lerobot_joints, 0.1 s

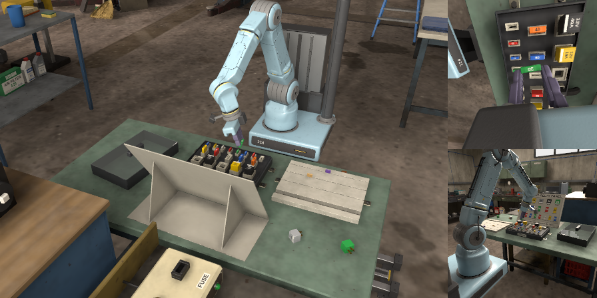R joints 12 21 1 113 3 64 -140, 480 -29 122, -6 31 -95, 99 13 -2, 28. Torso joints 489. Base. Camera 1688 454 941, -76 -34 -56, -41 91 -1
{"j1.pos": 12.1, "j2.pos": 20.9, "j3.pos": 0.7, "j4.pos": 113.1, "j5.pos": 3.2, "j6.pos": 64.5, "j7.pos": -139.8, "grip.pos": 39, "t1.pos": 488.6, "forward.pos": 0.0, "left.pos": 0.0, "turn_left.pos": 0.0}

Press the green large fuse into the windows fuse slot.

{"j1.pos": 19.3, "j2.pos": 25.4, "j3.pos": 1.9, "j4.pos": 111.1, "j5.pos": 9.1, "j6.pos": 68.2, "j7.pos": -147.5, "grip.pos": 0, "t1.pos": 488.6, "forward.pos": 0.0, "left.pos": -0.1, "turn_left.pos": 0.0}
